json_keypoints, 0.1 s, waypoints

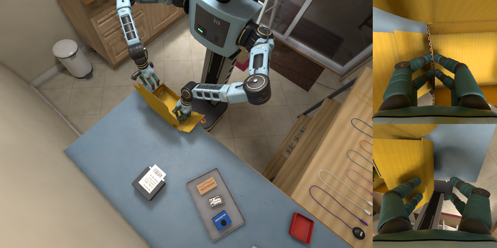R 440 -133 99, -1 24 -97, -1 -97 -24, 53, tips 18 -33 131, 19 36 131, -19 37 131, -19 -34 131. L 462 116 46, 26 -3 -97, -7 -100 2, 0, tips 18 2 130, 19 -10 130, -19 -7 129, -19 5 129. Base. Camera 779 397 963, -31 -23 -93, -66 75 3
{"right": {"points": [440.4, -162.5, 215.6, 439.9, -97.9, 108.1, 439.4, -168.8, 90.3], "thumb": [18.1, -33.5, 130.8], "index": [18.6, 35.8, 130.6], "middle": [-18.6, 36.6, 130.7], "ring": [-18.6, -33.9, 130.6]}, "left": {"points": [430.6, 120.0, 161.6, 461.0, 106.1, 45.9, 462.3, 126.0, 45.5], "thumb": [18.3, 2.2, 129.6], "index": [18.6, -10.2, 129.7], "middle": [-18.6, -7.5, 129.3], "ring": [-18.6, 4.7, 129.3]}, "base": [0.0, 0.0, 0.000]}

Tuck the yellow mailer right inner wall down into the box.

{"right": {"points": [440.3, -105.7, 159.0, 440.1, -66.4, 39.1, 439.6, -144.1, 38.9], "thumb": [19.0, -37.9, 131.1], "index": [18.6, 36.3, 130.4], "ring": [-18.6, -37.0, 131.5]}, "left": {"points": [430.8, 121.1, 160.2, 461.0, 106.7, 44.6, 462.4, 126.7, 44.2], "thumb": [17.8, -20.9, 114.5], "index": [18.6, 27.8, 101.0], "middle": [-18.6, 28.6, 101.3], "ring": [-18.6, -30.7, 99.2]}, "base": [-0.6, 0.1, 0.000]}
